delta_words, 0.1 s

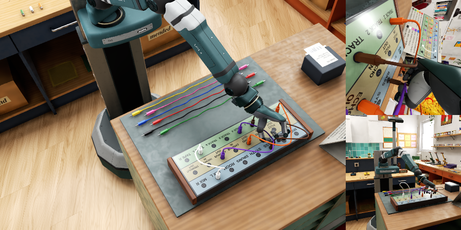R 258 1049 614, 5 67 -74, 100 0 7, 7, tips 18 31 107, 18 64 108, 6 44 77. Base. Camera 1147, -6 81 58, 100 7 0

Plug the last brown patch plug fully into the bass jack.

R up 2 near 1 tipaway 0t500499500i499500499m500500498 B500500500
